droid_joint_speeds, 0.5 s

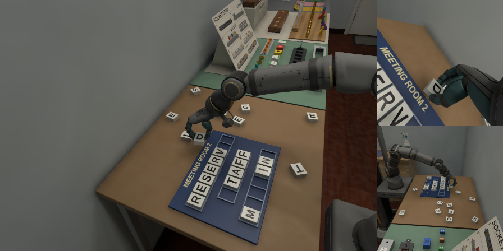R joints 49 32 45 87 -15 36 -16, 582 -93 61, -3 -3 -100, 98 18 -4, 26, tips 13 20 104, 17 59 105, 3 59 105. Torso joints 380. Base. Camera 360 379 556, 37 -67 -65, -90 -43 -6

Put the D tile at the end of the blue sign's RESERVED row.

[0.32, 0.58, 0.52, -0.51, -0.06, 1.02, -1.60, 0.86, 0.000, 0.014, -0.008, 0.001, -0.008, -0.004, 0.002, -0.005, -0.001, -0.001, 0.000, 0.000, 0.000]
